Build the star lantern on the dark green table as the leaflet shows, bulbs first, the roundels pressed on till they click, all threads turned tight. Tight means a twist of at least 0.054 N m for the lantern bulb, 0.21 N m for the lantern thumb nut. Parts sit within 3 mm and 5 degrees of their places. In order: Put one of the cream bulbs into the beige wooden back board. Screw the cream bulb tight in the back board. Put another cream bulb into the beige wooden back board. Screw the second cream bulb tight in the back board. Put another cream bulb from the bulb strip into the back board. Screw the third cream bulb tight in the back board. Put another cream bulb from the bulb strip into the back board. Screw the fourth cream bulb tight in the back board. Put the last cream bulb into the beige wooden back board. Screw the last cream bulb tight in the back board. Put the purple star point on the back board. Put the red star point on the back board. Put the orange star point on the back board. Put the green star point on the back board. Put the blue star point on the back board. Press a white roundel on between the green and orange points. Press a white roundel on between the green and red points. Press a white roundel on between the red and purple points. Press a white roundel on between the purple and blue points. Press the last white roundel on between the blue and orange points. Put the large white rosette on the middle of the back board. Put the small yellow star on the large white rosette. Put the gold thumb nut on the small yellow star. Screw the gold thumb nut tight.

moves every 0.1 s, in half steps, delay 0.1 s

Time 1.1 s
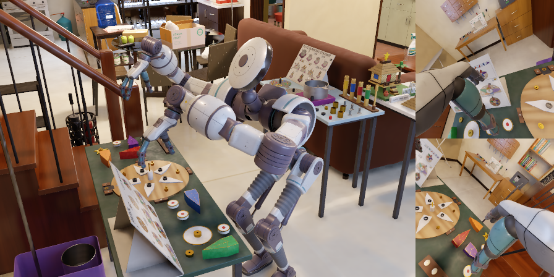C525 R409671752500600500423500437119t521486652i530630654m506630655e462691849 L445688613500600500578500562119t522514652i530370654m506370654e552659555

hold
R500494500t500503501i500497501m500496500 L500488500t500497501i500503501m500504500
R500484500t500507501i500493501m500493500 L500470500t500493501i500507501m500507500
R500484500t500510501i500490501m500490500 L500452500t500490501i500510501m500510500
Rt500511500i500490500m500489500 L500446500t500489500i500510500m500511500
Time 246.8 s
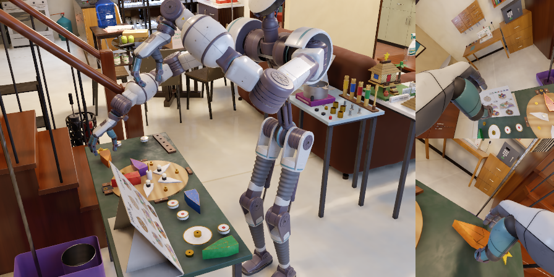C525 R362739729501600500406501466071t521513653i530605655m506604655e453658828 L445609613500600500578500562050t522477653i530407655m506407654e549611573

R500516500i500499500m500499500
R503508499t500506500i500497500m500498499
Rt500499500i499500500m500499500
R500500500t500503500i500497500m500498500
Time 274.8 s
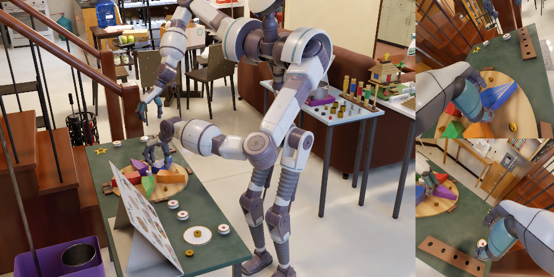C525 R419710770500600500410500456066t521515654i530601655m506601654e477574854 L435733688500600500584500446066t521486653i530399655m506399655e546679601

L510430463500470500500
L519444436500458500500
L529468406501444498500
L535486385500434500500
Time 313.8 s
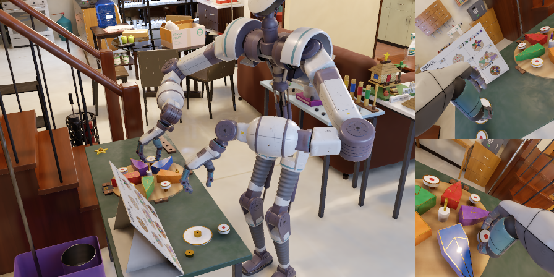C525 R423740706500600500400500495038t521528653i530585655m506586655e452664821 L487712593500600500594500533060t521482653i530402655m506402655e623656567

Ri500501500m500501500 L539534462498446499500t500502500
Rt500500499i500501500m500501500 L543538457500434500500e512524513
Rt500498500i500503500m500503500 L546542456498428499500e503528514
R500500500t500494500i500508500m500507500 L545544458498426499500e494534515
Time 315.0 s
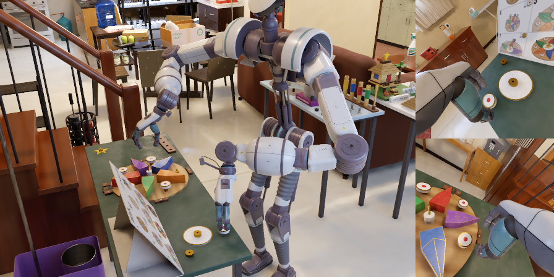C525 R418722722499600501401499486055t522521653i530595655m505596655e455635840 L507737572500600500502500600066t521485653i530399654m506399655e621674576

R458466621499480497500
R458468623500482500500 L500504500
R461472614500484500500e554362543
R465476600499486497500
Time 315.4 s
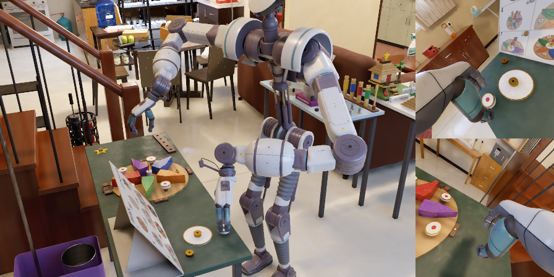C525 R409715748499600501404499472055t522521653i530595655m505596655e466603853 L507738572499600500502500600066t521485653i530399654m506399655e621674577

R472480577499490497500
R482488555
R487492532500498500500
R493496517
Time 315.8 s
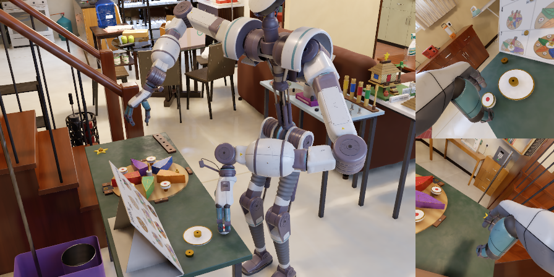C525 R404711762500600500406500466055t522521653i530595655m505596655e472590855 L507738572500600500502500600066t521485653i530399654m506399655e621674577

hold
R499500504
hold
hold
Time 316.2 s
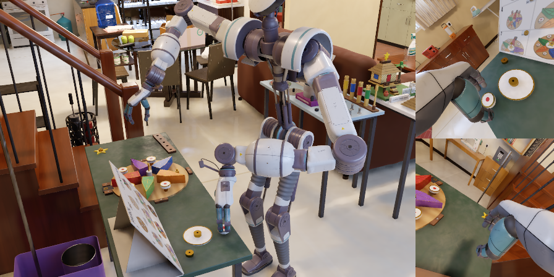C525 R403710764500600500406500466055t522521653i530595655m505596655e472589855 L507738572500600500502500600066t521485653i530399654m506399655e621674577

hold
L500516500t500496500i500503500m500504500
L498530499t500494500i500505500m500505500
L500530500m500506500
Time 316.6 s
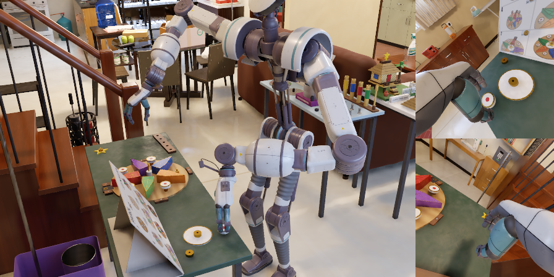C525 R403710764500600500406500466055t522521653i530595655m505596655e472589855 L507740572500600500502500600063t521484653i530400655m506400655e621675577

L501520498m500501499
L501512498t501489499i500507500m500504499
L500508500t500501500i500501500m500501500
Lt500494500i500505500m500503500
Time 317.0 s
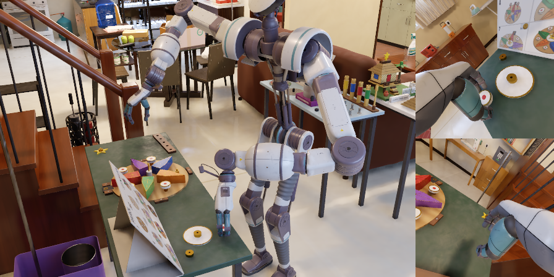C525 R403710764500600500406500466055t522521653i530595655m505596655e472589855 L507744572500600500502500600049t522475653i530407655m506405654e621677578

Lt499505500i500497500m500499500
hold
Lt500504500
Lt500498500i500502500m500502500
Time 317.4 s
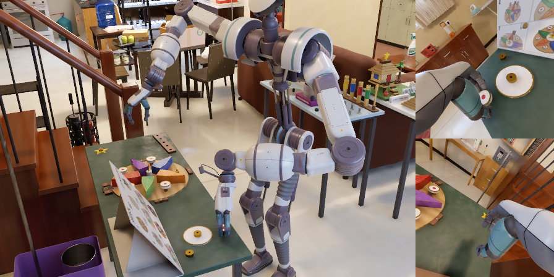C525 R403710764500600500406500466055t522521653i530595655m505596655e472589855 L507744572500600500502500600053t521479653i530405655m506405654e621677578

Lt500495500i500505500m500504500
Lt500495500m500504500
Lt500496500i500505500m500504500
Lt500496500i500505500m500504500
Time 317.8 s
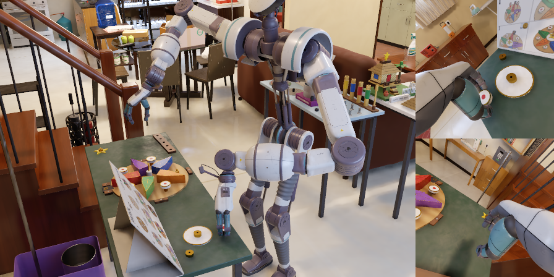C525 R403710764500600500406500466055t522521653i530595655m505596655e472589855 L507744572500600500502500600045t521475653i530409655m506409654e621677578

Li500505500m500504500
Lt500497500i500505500m500504500
Lt500501500i500501500m499500500
Lt501489498i499506498m500502499
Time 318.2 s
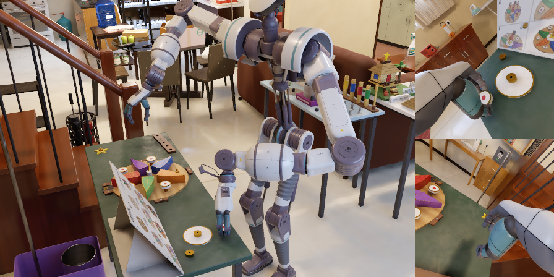C525 R403710764500600500406500466055t522521653i530595655m505596655e472589855 L507744572500600500502500600040t521473653i530414655m506412654e621677578

Lt502477495i499513497m500506498
Lt503469491i499519494m500509497
L500496500i500519495
L499484502i500521494m501511497
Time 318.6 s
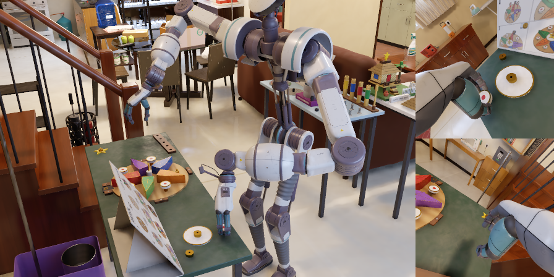C525 R403710764500600500406500466055t522521653i530595655m505596655e472589855 L507744572500600500502500600036t522470653i530414654m505413654e621677578

L496470509501504498500
L486460531501508498500t502472492e486492492
L473456558500512500500e472498495
L460464590500518500500e455514504
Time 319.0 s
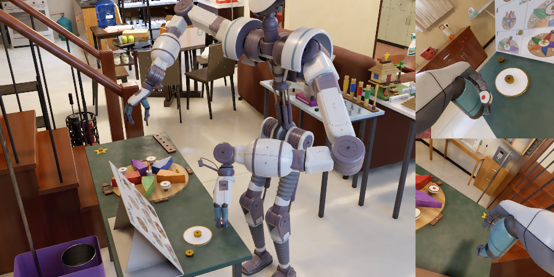C525 R403710764500600500406500466055t522521653i530595655m505596655e472589855 L504736578500600500507500600036t521470653i531415654m506413654e618676577

L450474609500524500500e442524511
L446484620501526498500e433530517
L443488622500528500500e427530521
L442492623500528500500e426530524
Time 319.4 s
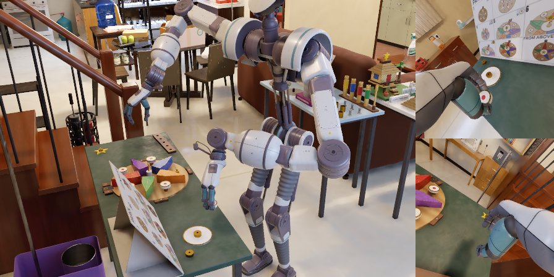C525 R403710764500600500406500466055t522521653i530595655m505596655e472589855 L493732603500600500526501597036t521470653i531415654m506413654e605681580

L445496622501530498500e424530530
L443492622502530501500e421526531
L444494624502532501500e420524533
L444494624502532501500e417522536
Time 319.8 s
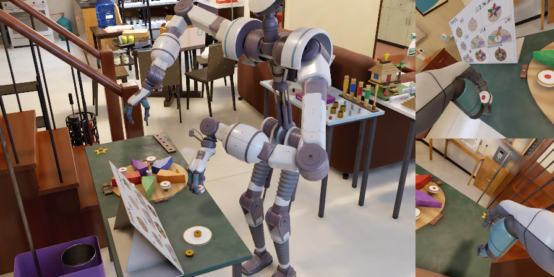C525 R403711764500600500406500466055t522521653i530595655m505596655e472589855 L481731630500600500547500588036t521470653i531415654m506413654e587687587

L445494622502530501500e415518540
L445494622502530501500e415516546
L444494624502530501500e415514550
L445498622502528501500e416512555
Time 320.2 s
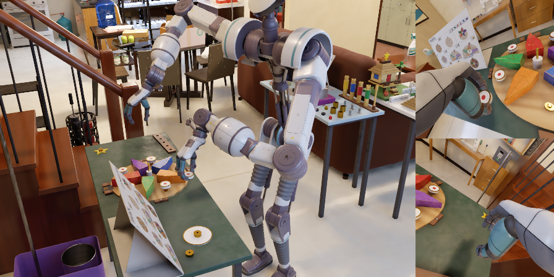C525 R403710764500600500406500466055t522521653i530595655m505596655e472589855 L469729656500600500566500575036t521470653i531415654m506413654e568691597

L446502620502526501500e419512558
L450510609502522501500e430512558
L459516591502518501500e444510553
L473524562502512501500e468510537
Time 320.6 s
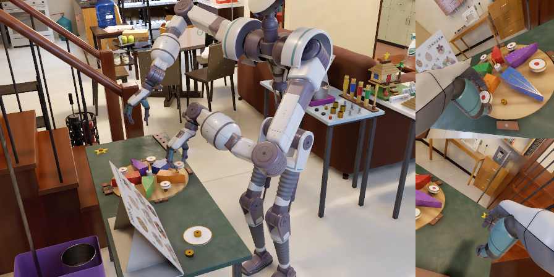C525 R403710764500600500406500466055t522521653i530595655m505596655e472589855 L458731680501600500577500563036t521470653i531415654m506413654e553693609

L487528533501508503500
L496524511
L499514502
L500506500
